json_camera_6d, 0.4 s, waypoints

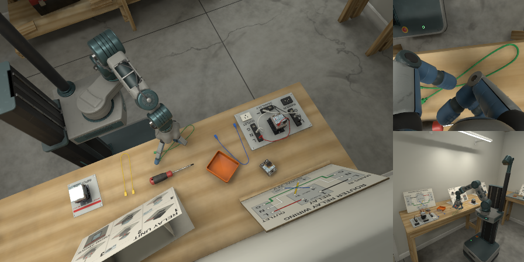R -109 36 1194, 9 35 93, 87 43 -25, 15, tips 0 -17 128, -24 0 98, 0 17 127, -126 0 136. Base. Camera 1996, -7 -38 -92
{"arm": {"position": [-0.109, 0.036, 1.194], "rotation": [0.490, -0.831, 0.263, 0.867, 0.434, -0.245], "gripper": 0.015, "thumb": [0.000, -0.017, 0.128], "index": [-0.024, 0.000, 0.098], "middle": [0.000, 0.017, 0.127], "ring": [-0.126, 0.000, 0.136]}, "base": [0.000, 0.000, 0.000]}

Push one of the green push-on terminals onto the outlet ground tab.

{"arm": {"position": [-0.184, 0.132, 1.141], "rotation": [0.652, -0.672, 0.352, 0.758, 0.580, -0.298], "gripper": 0.015, "thumb": [0.000, -0.017, 0.128], "index": [-0.023, 0.000, 0.099], "middle": [0.000, 0.017, 0.127], "ring": [-0.126, 0.000, 0.136]}, "base": [0.000, 0.000, 0.000]}
